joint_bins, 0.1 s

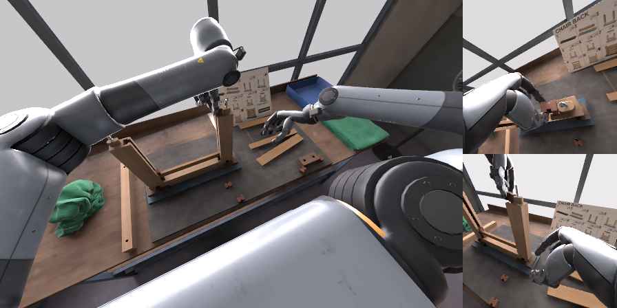R joints 105 127 -127 131 126 -31 -3, 414 -328 303, -10 56 -82, 99 14 -3, 18, tips 17 22 124, 26 70 125, 6 44 75, -13 40 67. L joints 88 16 -67 85 65 -101 101, 544 -146 392, -25 -8 -97, -91 -31 26, 7, tips 16 -30 123, 25 -61 124, 6 -45 64, -14 -42 57. Torso joints 800. Base. Head -24 55. Camera 116 -30 744, 52 -23 -82, -41 -91 0

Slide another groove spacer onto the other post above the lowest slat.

128 128 128 128 128 128 127 49 128 128 128 128 128 128 128 128 128 128 128 128 124 133 127 138 121 132 134 0 128 128 128 128 128 128 128 128 128 128 128 128 128 128 128 128 128 128
